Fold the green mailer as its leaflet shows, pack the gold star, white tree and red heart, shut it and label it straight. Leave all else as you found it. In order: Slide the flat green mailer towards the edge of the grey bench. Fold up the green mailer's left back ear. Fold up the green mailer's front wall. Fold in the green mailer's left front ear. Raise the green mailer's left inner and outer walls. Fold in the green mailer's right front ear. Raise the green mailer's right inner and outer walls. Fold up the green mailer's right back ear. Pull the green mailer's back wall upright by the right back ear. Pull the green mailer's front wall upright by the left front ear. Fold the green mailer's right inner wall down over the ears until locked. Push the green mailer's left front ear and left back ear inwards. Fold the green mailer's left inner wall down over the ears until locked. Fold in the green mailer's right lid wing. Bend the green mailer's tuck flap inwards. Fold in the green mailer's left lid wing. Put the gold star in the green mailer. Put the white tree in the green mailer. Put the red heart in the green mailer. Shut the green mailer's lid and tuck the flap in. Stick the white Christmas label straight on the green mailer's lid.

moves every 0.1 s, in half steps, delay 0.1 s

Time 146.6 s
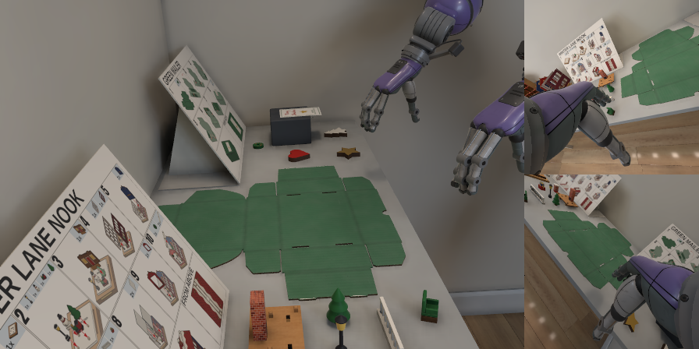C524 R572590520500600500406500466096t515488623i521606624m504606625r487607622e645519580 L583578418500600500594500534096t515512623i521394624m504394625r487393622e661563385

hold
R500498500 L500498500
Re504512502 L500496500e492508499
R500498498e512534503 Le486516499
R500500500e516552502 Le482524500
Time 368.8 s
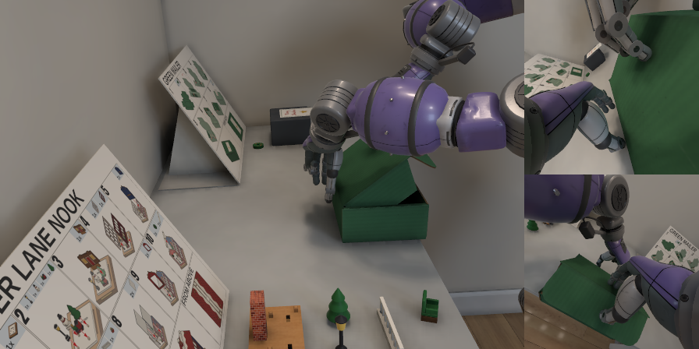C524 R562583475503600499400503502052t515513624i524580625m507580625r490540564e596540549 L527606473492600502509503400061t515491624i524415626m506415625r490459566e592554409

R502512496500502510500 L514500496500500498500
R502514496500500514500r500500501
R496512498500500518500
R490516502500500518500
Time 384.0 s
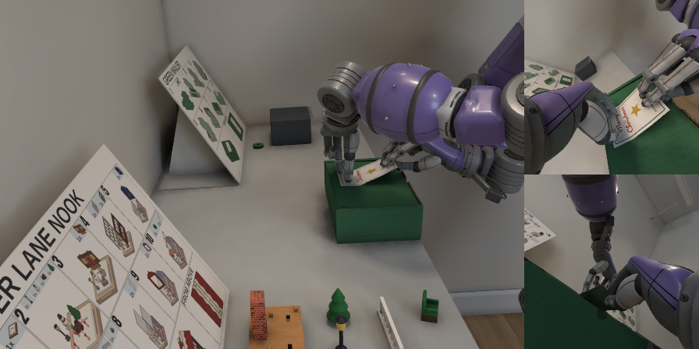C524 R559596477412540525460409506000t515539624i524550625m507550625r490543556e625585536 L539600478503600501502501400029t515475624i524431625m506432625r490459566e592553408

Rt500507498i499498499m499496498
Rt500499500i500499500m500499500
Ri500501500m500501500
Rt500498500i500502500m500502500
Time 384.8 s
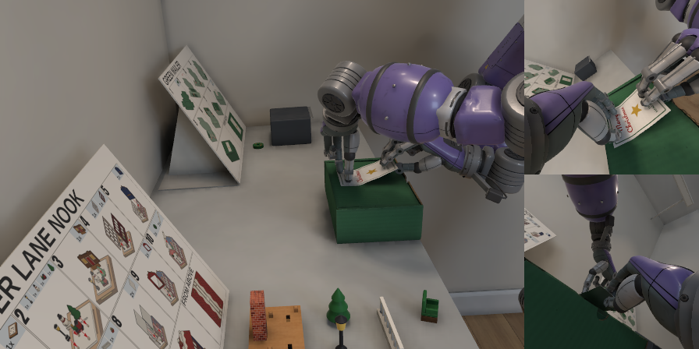C524 R559596477412540525460409506004t515535625i524554625m507554625r490543556e626585536 L539600478503600500502500400029t515475624i524431625m506431625r490459566e592553408

Rt500491499i500507500r500499505
Rr500499505
Rr500499505 Lm500498501
Rr500499504 Lt499499501
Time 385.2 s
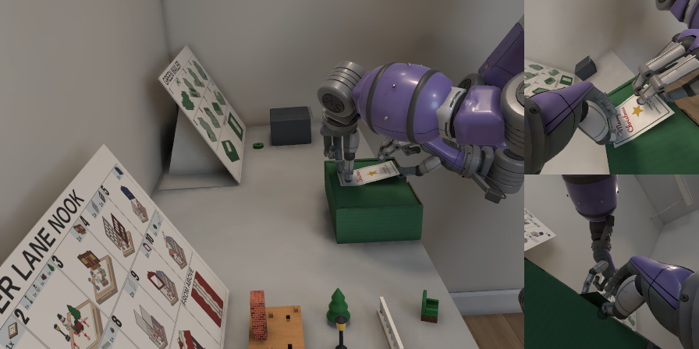C524 R559596477412540525460409506022t515526624i524562625m507563626r490541563e625585536 L538600478503600501502500400029t515475624i524431625m507431625r490459566e592553408

hold
Rt499500500
L500510498
Rt499501501 Lt499500500
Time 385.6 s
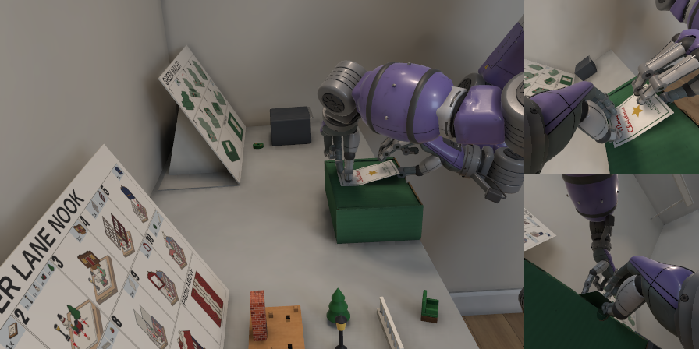C524 R559596477412540525460409506022t515526624i524562625m507563626r490540566e625585536 L538599478503600500502500400029t515475625i524431625m507431626r490459566e592553408

Lm499499501
R502500500t500501501 Lt499500499
R504498500t500502500
R506498500e512506500
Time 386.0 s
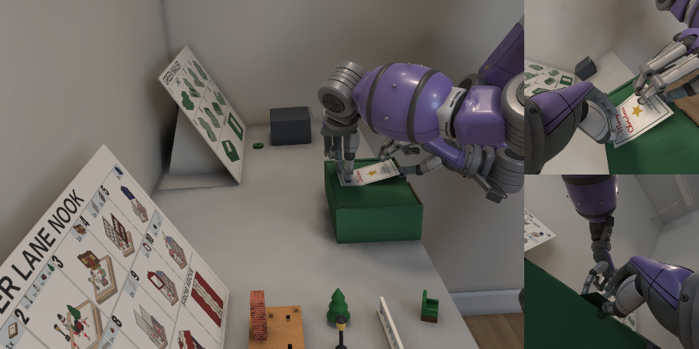C524 R560596477412540525460409506021t515527625i524562625m507563626r490540566e626585536 L539600478503600501502501400029t515475625i524431625m506431625r490459566e592553408

R508500500e518510500
R514500500e518510500
R522498498t499502500 Lm500498501
R526500500t500502500
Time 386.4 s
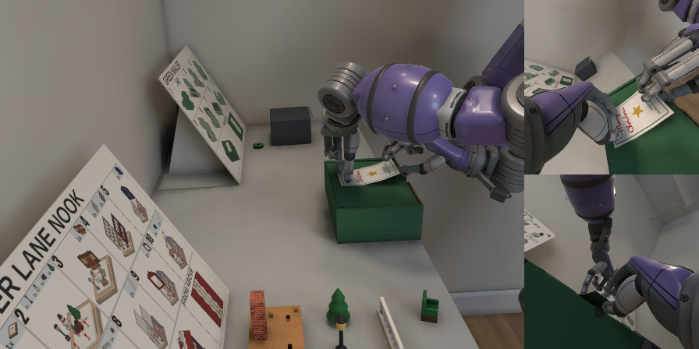C524 R562596477412540525460409506019t515529624i524562625m507563626r490540566e628586536 L539600478503600501502501400029t515475624i524431625m506432625r490459566e592553408

R528504500t500502500
R530508500498498498500e532514504 Lm500498501
R532512500498496494500e538514508
R530522502496492488500
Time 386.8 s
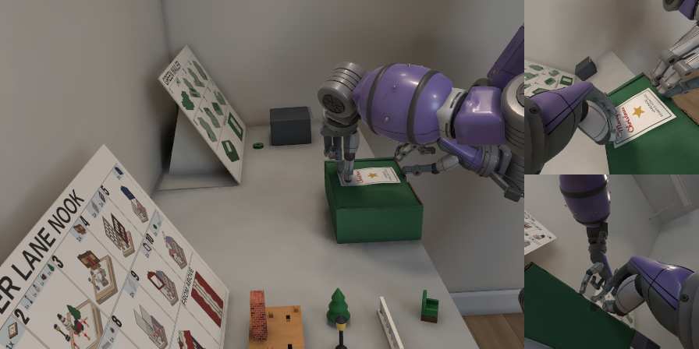C524 R568597476412542524458409506017t515531624i524562625m507563626r490540566e633588537 L539600478503600501502501400029t515475624i524431625m506431625r490459566e592554408

R524530504494484482500 Lm500498501
R520538504492480478500
R520538504492480478500
R516536504492482478500
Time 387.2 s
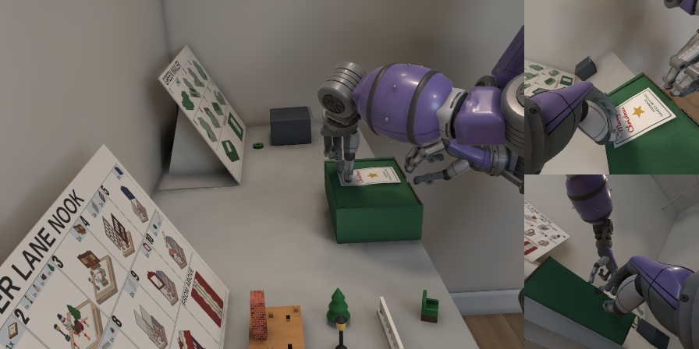C524 R574604477416554512447416505017t515531624i524562625m507563626r490540566e638588543 L539600478503600501502501400029t515475624i524431625m506431625r490459566e592554408

R508534506494482480500 Lm500497502
R498526504496486486500
R488512502
R484502500 Lt500500501
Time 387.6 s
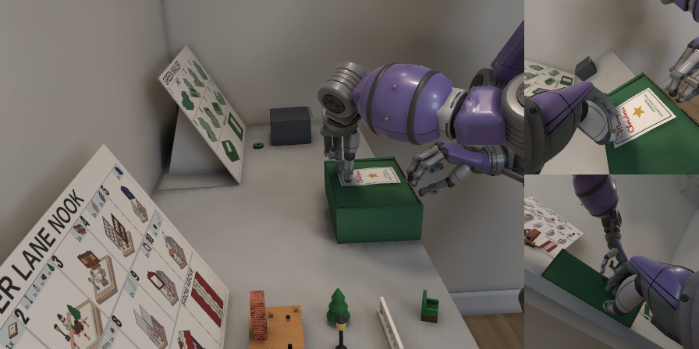C524 R575610477423564501436423501017t515531624i524562625m507563626r490540566e640585550 L539600478503600501502501400029t515475624i524431625m506431625r490459566e592554408

hold
hold
hold
R496500500500500498500 L500510498498500498500
Lt500501500
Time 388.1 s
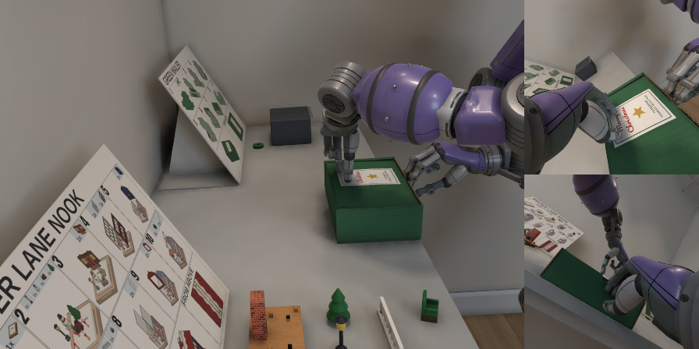C524 R574610477423563501437423501017t515531624i524562625m506562625r490540566e639585550 L538600478503600501502501400028t515474625i524431625m506431625r490459566e592553408

Lm501497501
Lt501501499
Rm500502501 L508510498
L524508498
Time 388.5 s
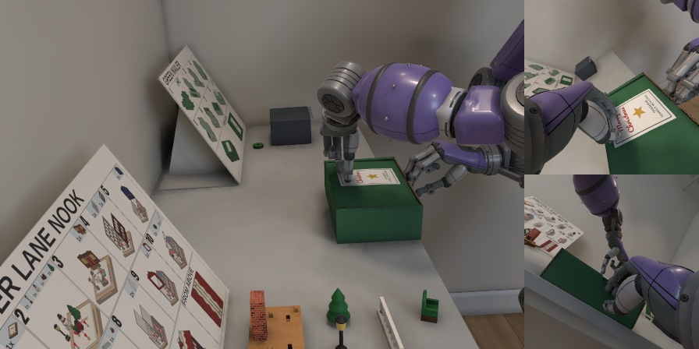C524 R574610477423564501436423501016t515531624i524562625m506561625r490540566e639585550 L538600478503600501502501400028t515475624i524431625m507431625r490459566e592553408

Rm500503501 L536508496t500501500m500497502
L538508496
L538508498t499500500e510510472
Rm500504501 L538508498
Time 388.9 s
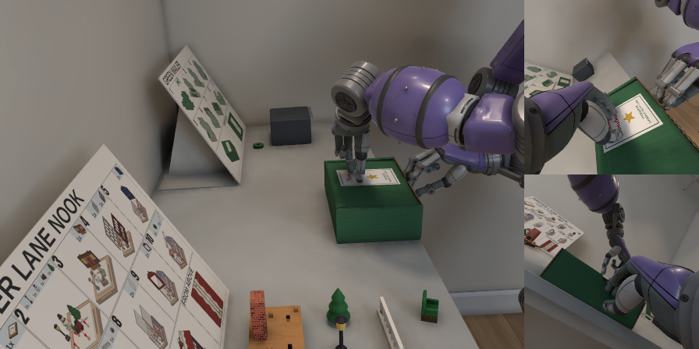C524 R574610477423564501436423501016t515531625i524562625m506562625r490540566e639585550 L545600477503600501502501400029t515476624i524431625m506431625r490459566e594556404

L540508498
L540508498
L540508498
Rm500504501 L538508496
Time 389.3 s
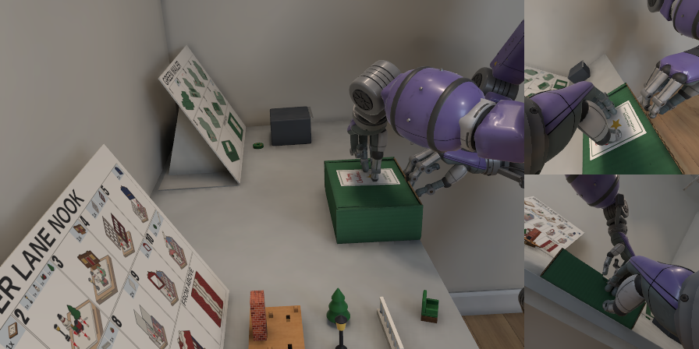C524 R574610477423564501436423501017t515531625i524562625m506562625r490540566e639585550 L553600478503600501502501400029t515476624i524431625m506431625r490459566e596558398

L538508498
L538508498
L532504498m501498501
L518498498
